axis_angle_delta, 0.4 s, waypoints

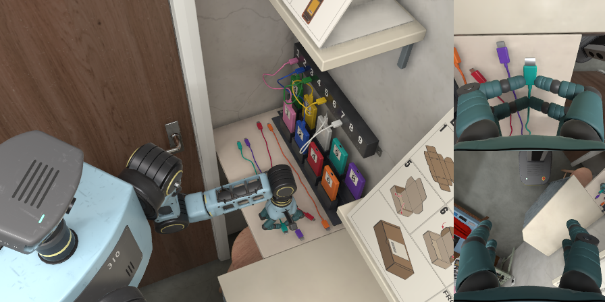R 331 -81 565, 0 0 -100, 0 100 0, 112, tips 19 -66 131, 19 66 131, -19 66 131, -19 -66 131. L 267 467 32, 2 -1 -100, -67 -75 -1, 9, tips 19 13 107, 19 -12 107, -19 -6 108, -19 6 108. Base. Camera 502 -124 1240, -34 50 -80, 87 49 -6

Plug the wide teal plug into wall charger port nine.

right position: 0.0 -0.1 0.0; rotation: -0.21 -0.98 0.03 0.1
left position: 1.1 1.4 12.1; rotation: 0.13 -0.33 0.93 24.4; gripper: 0.0; thumb: 0.0 -1.1 -0.8; index: 0.0 1.7 -1.5; middle: 0.0 1.8 -1.7; ring: 0.0 -1.7 -1.7
